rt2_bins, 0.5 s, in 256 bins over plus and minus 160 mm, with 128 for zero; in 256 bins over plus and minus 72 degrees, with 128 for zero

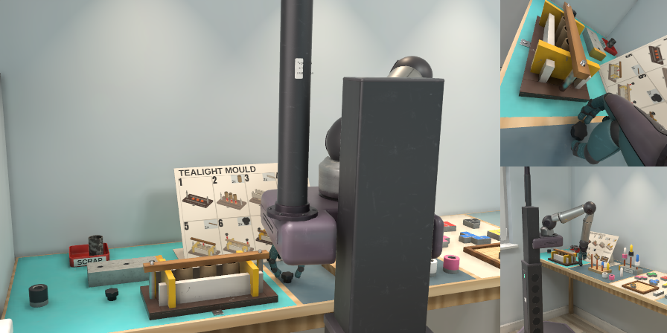R 380 59 28, 0 0 -100, 38 92 0, 37, tips 15 21 124, 24 73 126, 6 73 125, -10 40 66, -22 39 59. Base. Camera -937 355 565, 97 -14 -19, -14 -99 1

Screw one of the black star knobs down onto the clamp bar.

0 128 128 128 128 128 128 224 128 130 128 128 122 127 128 122 128 128 128 128 128 128 128 128 128 128
